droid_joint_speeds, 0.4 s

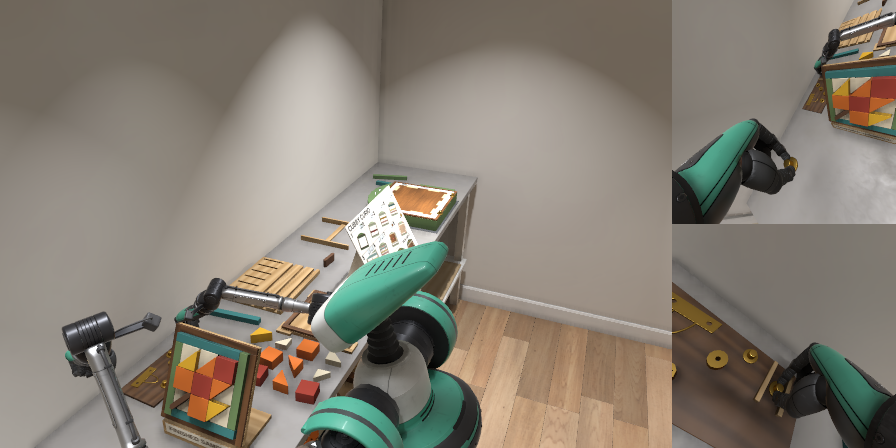R joints 86 15 -51 41 42 -62 19, 782 -184 22, 0 1 -100, 100 1 0, 2, tips 15 33 125, 16 56 126, 6 44 69, -10 40 61, -21 39 55. L joints 103 56 -36 85 88 -106 -6, 529 324 350, 0 0 -100, -82 57 0, 2, tips 15 -34 124, 16 -58 126, 7 -45 62, -10 -43 56, -22 -42 51. Torso joints 158. Base. Camera -219 891 1089, 38 -82 -43, -91 -42 0

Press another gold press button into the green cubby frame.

[0.02, 0.02, 0.01, 0.06, 0.00, -0.07, 0.01, 1.00, 0.000, 0.000, 0.000, 0.000, 0.000, 0.000, 0.000, 0.000, -0.009, 0.000, 0.002, -0.008, -0.002, 0.003, -0.007, 0.00, 0.00, 0.00, 0.01, 0.00, 0.00, 0.00, 1.00, 0.000, 0.000, 0.000, 0.000, 0.000, 0.000, 0.000, 0.000, 0.000, 0.000, 0.000, 0.000, 0.000, 0.000, 0.000, 0.000, 0.000, 0.000, 0.000]
